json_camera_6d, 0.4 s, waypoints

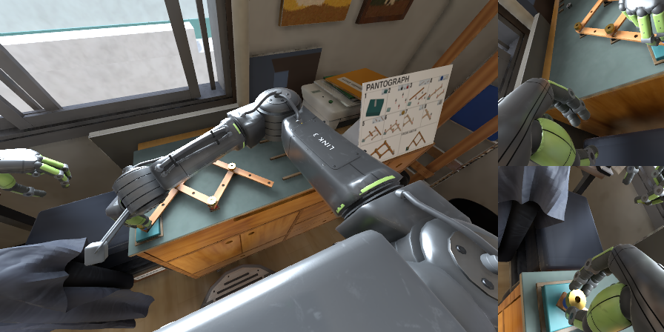R -287 152 442, -1 63 78, -97 -21 16, 18, tips 15 29 124, 24 61 125, 6 63 125, -10 43 56, -22 42 51. L -505 54 425, 0 63 78, -75 51 -41, 33, tips 15 -23 124, 23 -71 126, 6 -70 125, -10 -40 66, -21 -39 59. Base. Head -21 51. Camera 499, 0 -63 -78
{"right": {"position": [-0.287, 0.152, 0.442], "rotation": [-0.261, 0.751, -0.606, -0.965, -0.209, 0.157], "gripper": 0.018, "thumb": [0.015, 0.029, 0.124], "index": [0.024, 0.061, 0.125], "middle": [0.006, 0.063, 0.125], "ring": [-0.010, 0.043, 0.056], "little": [-0.022, 0.042, 0.051]}, "left": {"position": [-0.505, 0.054, 0.425], "rotation": [0.660, 0.586, -0.471, -0.751, 0.514, -0.414], "gripper": 0.033, "thumb": [0.015, -0.023, 0.124], "index": [0.023, -0.071, 0.126], "middle": [0.006, -0.070, 0.125], "ring": [-0.010, -0.040, 0.066], "little": [-0.021, -0.039, 0.059]}, "base": [0.000, 0.000, 0.000], "head": [-0.372, 0.890]}

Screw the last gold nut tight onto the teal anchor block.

{"right": {"position": [-0.288, 0.151, 0.442], "rotation": [-0.712, 0.545, -0.443, -0.702, -0.557, 0.444], "gripper": 0.003, "thumb": [0.017, 0.048, 0.119], "index": [0.022, 0.051, 0.122], "middle": [0.006, 0.053, 0.121], "ring": [-0.011, 0.043, 0.056], "little": [-0.021, 0.041, 0.051]}, "left": {"position": [-0.505, 0.054, 0.425], "rotation": [0.660, 0.586, -0.471, -0.751, 0.514, -0.414], "gripper": 0.032, "thumb": [0.015, -0.023, 0.124], "index": [0.023, -0.071, 0.126], "middle": [0.006, -0.071, 0.125], "ring": [-0.010, -0.040, 0.066], "little": [-0.021, -0.039, 0.059]}, "base": [0.000, 0.000, 0.000], "head": [-0.370, 0.891]}
